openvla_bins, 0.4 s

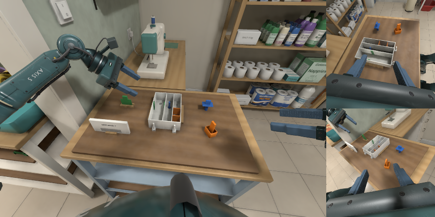R 296 27 334, -58 -5 81, 74 -43 51, 64. L -103 -87 491, 72 39 57, -3 84 -54, 69. Base. Head 7 43. Camera 1277, 0 -73 -69

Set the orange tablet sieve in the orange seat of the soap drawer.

111 126 156 111 151 131 92 115 122 154 116 113 147 94 128 128 128 128 128
